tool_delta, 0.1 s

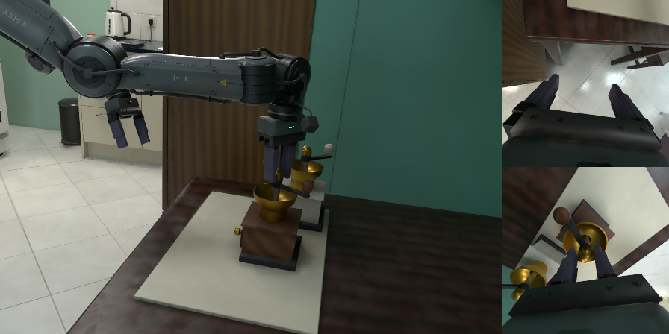R 81 333 843, 0 100 0, -76 0 -64, 33. L -303 397 1172, 37 88 -29, -37 -15 -92, 94. Camera 1281, 3 36 93, 100 -8 0

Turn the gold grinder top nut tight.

R500500500500499471500 L500500500
